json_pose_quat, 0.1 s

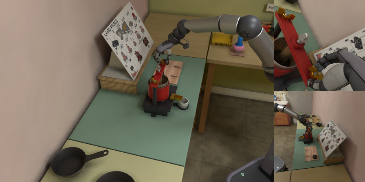R 430 -545 209, 0 -1 -100, 91 -42 1, 26, tips 12 20 104, 20 58 105, 6 59 105, -8 35 50. Base. Camera 1021 376 943, -33 -69 -65, -88 46 -5
{"arm": {"position": [0.430, -0.545, 0.209], "rotation": [0.004, 0.843, 0.538, 0.000], "gripper": 0.026, "thumb": [0.012, 0.020, 0.104], "index": [0.020, 0.058, 0.105], "middle": [0.006, 0.059, 0.105], "ring": [-0.008, 0.035, 0.050]}, "base": [0.000, 0.000, 0.000]}

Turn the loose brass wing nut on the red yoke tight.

{"arm": {"position": [0.430, -0.546, 0.210], "gripper": 0.028, "thumb": [0.012, 0.019, 0.104], "index": [0.020, 0.059, 0.105], "middle": [0.006, 0.060, 0.105], "ring": [-0.008, 0.034, 0.054]}}
